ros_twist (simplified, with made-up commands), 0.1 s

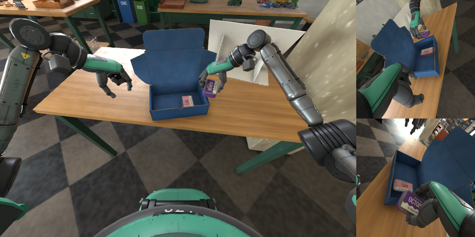R 566 -146 909, -1 0 -100, 32 95 -1, 54, tips 15 11 124, 21 79 125, 4 80 126, -12 80 121, -28 82 109. L 474 206 973, -1 0 -100, -62 78 0, 28, tips 15 -17 124, 15 -77 126, 6 -44 75, -10 -40 66, -21 -39 60. Base. Head 0 46. Camera 143 0 1264, 58 0 -81, 0 -100 0

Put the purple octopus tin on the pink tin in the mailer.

right_twist: {linear: {x: -0.027, y: 0.185, z: 0.016}, angular: {x: 0.04, y: 0.00, z: 0.93}}
right_gripper: {position: 0.039}
right_thumb: {thumb_x: 0.000, thumb_y: 0.000, thumb_z: 0.000}
right_index: {index_x: 0.000, index_y: 0.000, index_z: 0.000}
right_middle: {middle_x: 0.000, middle_y: 0.000, middle_z: 0.000}
right_ring: {ring_x: 0.000, ring_y: 0.000, ring_z: 0.000}
right_little: {little_x: 0.000, little_y: 0.000, little_z: 0.000}
left_twist: {linear: {x: 0.000, y: 0.000, z: 0.000}, angular: {x: 0.00, y: 0.00, z: 0.00}}
left_gripper: {position: 0.029}
left_thumb: {thumb_x: 0.000, thumb_y: 0.000, thumb_z: 0.000}
left_index: {index_x: 0.000, index_y: 0.000, index_z: 0.000}
left_middle: {middle_x: 0.000, middle_y: 0.000, middle_z: 0.000}
left_ring: {ring_x: 0.000, ring_y: 0.000, ring_z: 0.000}
left_little: {little_x: 0.000, little_y: 0.000, little_z: 0.000}
cmd_vel: {linear: {x: 0.000, y: 0.000}, angular: {z: 0.00}}
head: {pan: 0.00, tilt: 0.00}
